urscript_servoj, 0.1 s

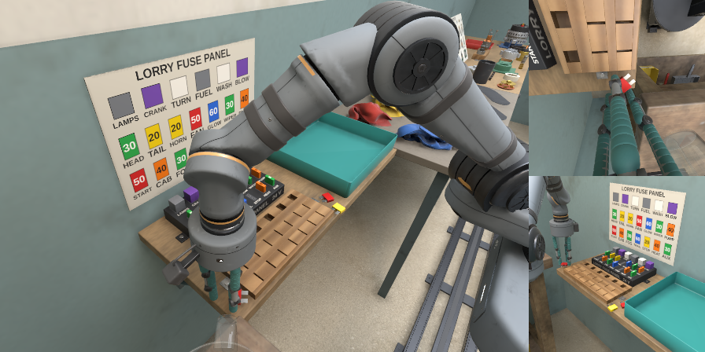R joints -2 -47 45 87 -14 55 83, 499 327 33, 0 1 -100, -75 -66 -1, 35. Torso joints 726. Base. Camera 265 519 542, 50 -62 -61, -76 -65 3
servoj([-0.0269, -0.8237, 0.7919, 1.5172, -0.2512, 0.9597, 1.4484])
rq_move(185)
set_torso([0.726])
set_base([0.000, 0.000, 0.0000])

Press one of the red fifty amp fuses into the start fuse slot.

servoj([-0.0009, -0.8049, 0.7272, 1.4981, -0.2159, 1.0114, 1.2780])
rq_move(187)
set_base([0.000, 0.000, -0.0001])
